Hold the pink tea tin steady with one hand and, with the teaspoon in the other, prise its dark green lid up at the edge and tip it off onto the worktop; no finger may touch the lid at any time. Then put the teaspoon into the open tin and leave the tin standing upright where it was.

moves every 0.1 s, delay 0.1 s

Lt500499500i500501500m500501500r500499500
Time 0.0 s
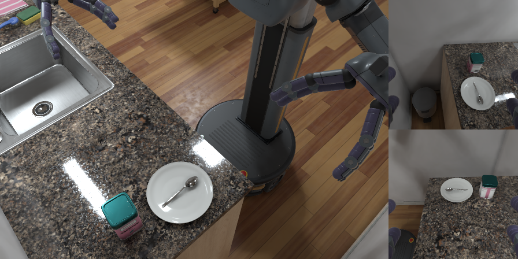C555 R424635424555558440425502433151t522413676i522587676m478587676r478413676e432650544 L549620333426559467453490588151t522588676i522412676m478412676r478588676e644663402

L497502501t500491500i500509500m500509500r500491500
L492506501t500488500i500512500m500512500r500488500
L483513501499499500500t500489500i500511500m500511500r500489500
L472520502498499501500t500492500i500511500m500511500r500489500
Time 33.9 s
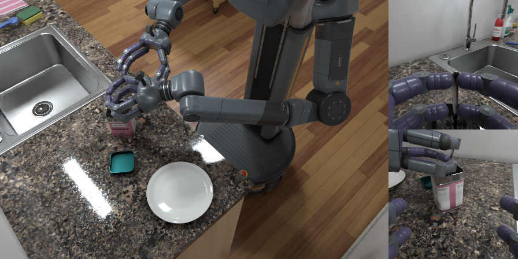C555 R448699449459537416410500544125t522428676i522572676m478572676r478428676e519687600 L429688412403524502502500600003t522513657i522491655m478484659r478516659e597692407

Lm500495502r500505502
Lt500494496m500495502r500505502
hold
hold
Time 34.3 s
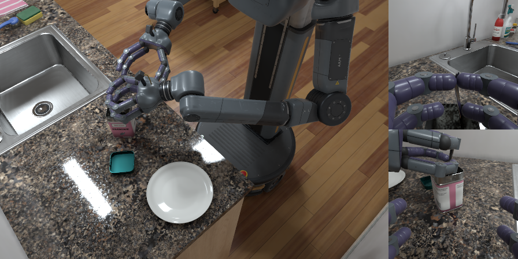C555 R448699449459537416410500544125t522428676i522572676m478572676r478428676e519687600 L429688412403524502502500600000t522512657i522494652m478478661r478522661e597692407

L500501500m500484504r500516504
hold
L500501500m500484504r500516504
Lm500484502r500516502
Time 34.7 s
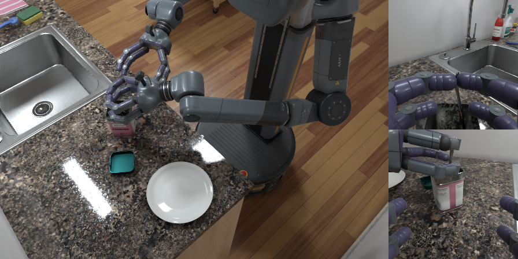C555 R448699449459537416410500544125t522428676i522572676m478572676r478428676e519687600 L429688412403524502502500600000t522512657i522494652m478466665r478534665e597692407

Lm500483502r500517502
Lm500483501r500517501
L500501500
L500505500
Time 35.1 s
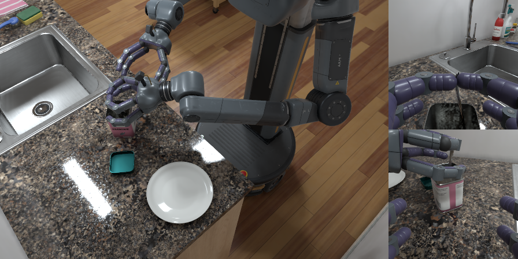C555 R448699449459537416410500544125t522428676i522572676m478572676r478428676e519687600 L429688412403524502502500600000t522512657i522494652m478447668r478553668e597692407

L500510500
L501516500
L501519500
L501518500
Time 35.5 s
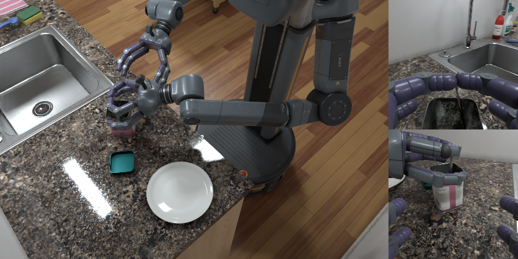C555 R448699449459537416410500544125t522428676i522572676m478572676r478428676e519687600 L429692412403524502502500600000t522512657i522494652m478442668r478558668e598691407

L500513500
L500507500
L500502501
hold
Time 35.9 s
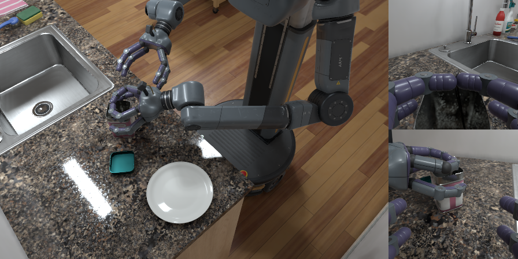C555 R448699449459537417410500544125t522428676i522572676m478572676r478428676e519687600 L429698412403524502502500600000t522511657i522494652m478442668r478558668e599691406

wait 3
Lm500506504r500494504
hold
Lm500513501r500487501
Lm500516499r500484499
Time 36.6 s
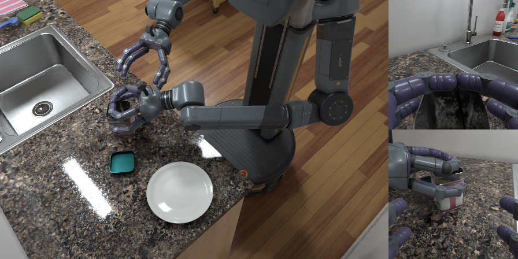C555 R448699449459537416410500544125t522428676i522572676m478572676r478428676e519687600 L429698412403524502502500600000t522511657i522494652m478445671r478555671e599691407

Lm500516499r500484499
Lm500513500r500487500
Lm500514499r500486499
Lm500515498r500486498
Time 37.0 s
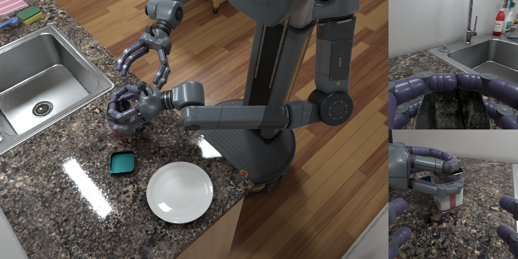C555 R448699449459537416410500544125t522428676i522572676m478572676r478428676e519687600 L429698412403524502502500600000t522512657i522494652m478456671r478544671e599691407

hold
hold
L500494500
L500486498
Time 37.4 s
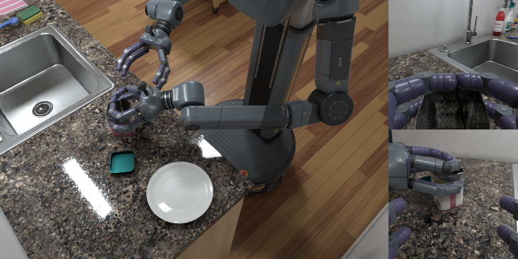C555 R448699449459537416410500544125t522428676i522572676m478572676r478428676e519687600 L429698412403524502502500600000t522512657i522494652m478457671r478543671e599691407

L501478490500498501500
L504477479500495500500
L507484465500493500500
L508494454500490500500e503502505
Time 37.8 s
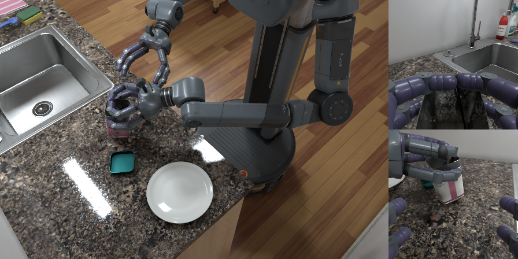C555 R448699449459537416410500544125t522428676i522572676m478572676r478428676e519687600 L430691407403524499499500600000t522512657i522494652m478457671r478543671e599691407

L508499449500489500500e502504507
L508500449500489500500
L508499449500489500500
L508499450500488500500
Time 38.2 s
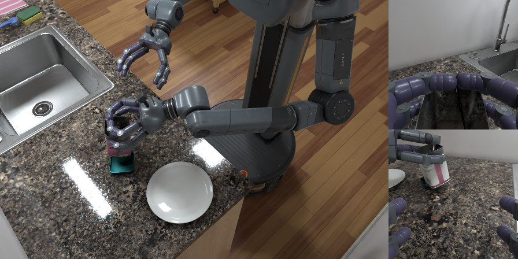C555 R448699449459537416410500544125t522428676i522572676m478572676r478428676e519687600 L433689385404524485484500599000t522512657i522494652m478457671r478543671e600692408

L508499450500488500500
L509500450500489500500
L509499450499489500500
L508499450500488499500
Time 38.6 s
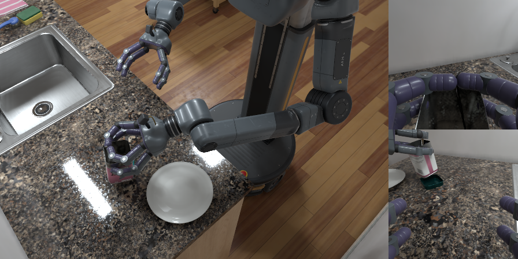C555 R448699449459537416410500544125t522428676i522572676m478572676r478428676e519687600 L436689362408524469468500595000t522512657i522494652m478457671r478543671e599692408

L507499450500488500500
L507499450500489500500e483503505
L508501452500489500500e482503504
L507503457500490500500
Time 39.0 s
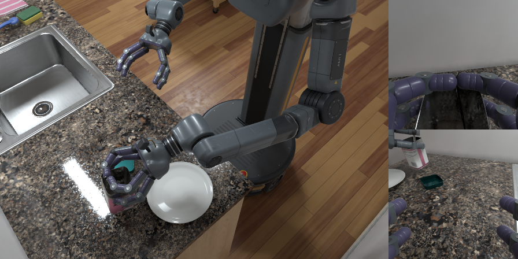C555 R448699449459537417410500544125t522428676i522572676m478572676r478428676e520687600 L439689342414524456454500589000t522512657i522494652m478457671r478543671e593693409

L505511472500493500500
R500499500 L502517487
L501518497
L500513500499499500500
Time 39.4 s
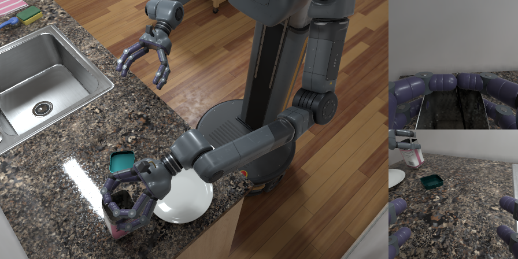C555 R448699449459537417410500544125t522428676i522572676m478572676r478428676e519687600 L441694326419524446444500583000t522512657i522494652m478457671r478543671e589693409

L500507501
hold
hold
Lt500495497i500503500m500514498
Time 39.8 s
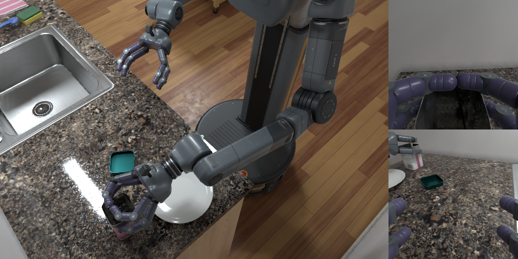C555 R448699449459537416410500544125t522428676i522572676m478572676r478428676e519687600 L441698326420524445444500583000t522512657i522494652m478457671r478543671e589694410

Lt500503505i500495508m500506502r500494502
Lt500525517i500469523m500494505r500507505
Lt500550523i500451527m500468507r500532507
Lt500562514i500429515m500460503r500540503
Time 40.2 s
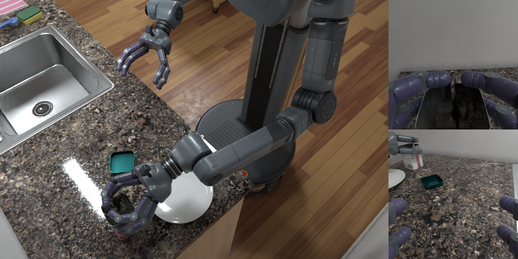C555 R448699449459537416410500544125t522428676i522572676m478572676r478428676e519687600 L441698326420524445444500583028t522526669i522479668m478453675r478547675e589694410

Lt500547502m500469500r500530500
Lt500526496m500482497r500517497
Lt500512497i500486496
Lt500503499
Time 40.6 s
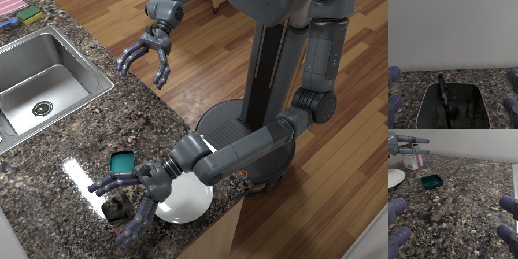C555 R448699449459537416410500544125t522428676i522572676m478572676r478428676e519687600 L441698326420524445444500583146t522583677i522418677m478415677r478585677e589694410

Lt500503500i500496499
Lt500502500
hold
hold
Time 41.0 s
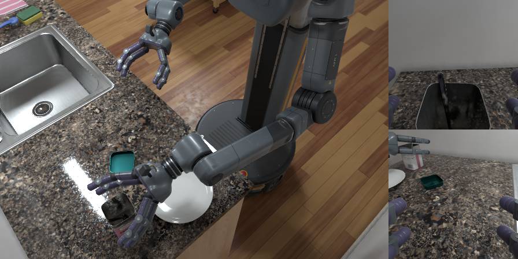C555 R448699449459537416410500544125t522428676i522572676m478572676r478428676e519687600 L441698326420524445444500583151t522587676i522412676m478413676r478587676e589694410

L502495501
L504488503
L507478505501500499500
L509471507502500498500
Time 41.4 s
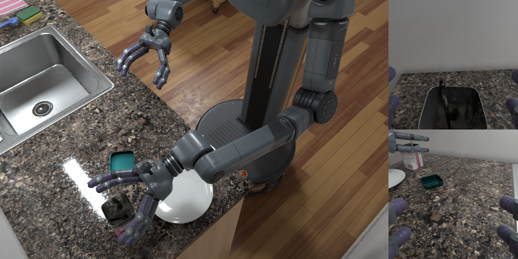C555 R448699449459537417410500544125t522428676i522572676m478572676r478428676e519687600 L442696326420524445444500583151t522588676i522412676m478412676r478587676e589694411

L510462508504500494500
L511457508506500491500e493493489
L510455507508500489500e488489483
L510459506508500489500e486485479
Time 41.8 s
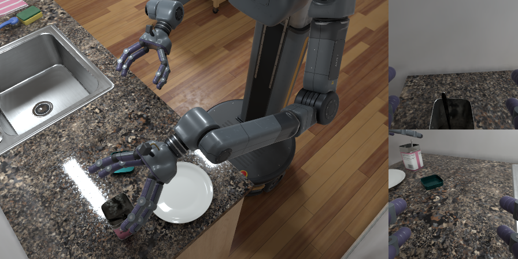C555 R448699449459537416410500544125t522428676i522572676m478572676r478428676e519687600 L447678330423535447444500583151t522588676i522412676m478412676r478587676e590693408

L507469505506500492500e488486483
L504481503504500494500e491490489
L502491502
hold
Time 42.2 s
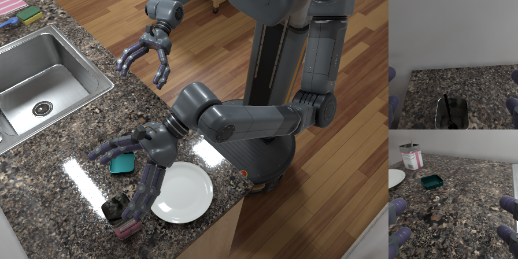C555 R448699449459537416410500544125t522428676i522572676m478572676r478428676e519687600 L450667332427547450444500583151t522588676i522412676m478412676r478587676e585688402

hold
hold
hold
hold
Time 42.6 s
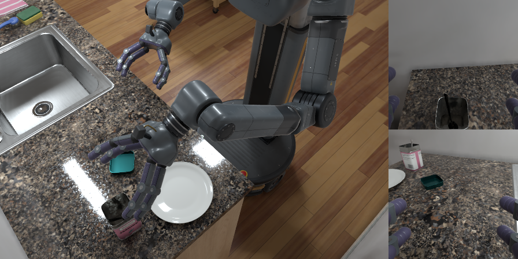C555 R448699449459537416410500544125t522428676i522572676m478572676r478428676e519687600 L451667332427548450444500583151t522588676i522412676m478412676r478587676e584687401

hold
hold
hold
hold
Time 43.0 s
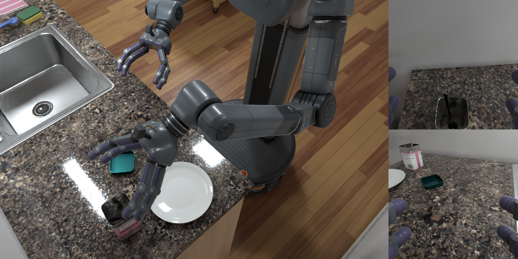C555 R448699449459537416410500544125t522428676i522572676m478572676r478428676e519687600 L451667332427548450444500583151t522588676i522412676m478412676r478587676e584687401

done
